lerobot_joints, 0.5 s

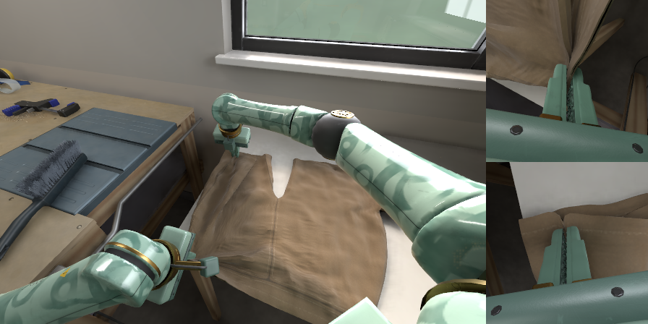R joints 86 23 -85 55 95 -96 103, 657 -245 17, 20 -17 -96, -63 -77 1, 3. L joints 61 22 -78 129 77 -115 1, 360 -4 22, 33 -27 -90, -66 61 -43, 4. Torso joints 330. Base. Head -25 42. Camera 145 -36 473, 67 -31 -67, -42 -91 0
{"right_j1.pos": 85.8, "right_j2.pos": 23.0, "right_j3.pos": -85.4, "right_j4.pos": 55.4, "right_j5.pos": 95.3, "right_j6.pos": -95.8, "right_j7.pos": 102.7, "right_grip.pos": 2, "left_j1.pos": 60.8, "left_j2.pos": 22.1, "left_j3.pos": -78.4, "left_j4.pos": 129.2, "left_j5.pos": 77.3, "left_j6.pos": -114.8, "left_j7.pos": 0.6, "left_grip.pos": 3, "t1.pos": 330.2, "forward.pos": 0.0, "left.pos": 0.0, "turn_left.pos": 0.0, "pan.pos": -25.1, "tilt.pos": 42.0}

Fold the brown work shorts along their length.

{"right_j1.pos": 88.9, "right_j2.pos": 22.2, "right_j3.pos": -84.4, "right_j4.pos": 54.5, "right_j5.pos": 94.3, "right_j6.pos": -97.0, "right_j7.pos": 98.7, "right_grip.pos": 1, "left_j1.pos": 63.4, "left_j2.pos": 21.3, "left_j3.pos": -78.1, "left_j4.pos": 130.3, "left_j5.pos": 81.1, "left_j6.pos": -116.7, "left_j7.pos": 2.1, "left_grip.pos": 0, "t1.pos": 330.1, "forward.pos": 0.0, "left.pos": 0.0, "turn_left.pos": 0.0, "pan.pos": -25.0, "tilt.pos": 42.0}
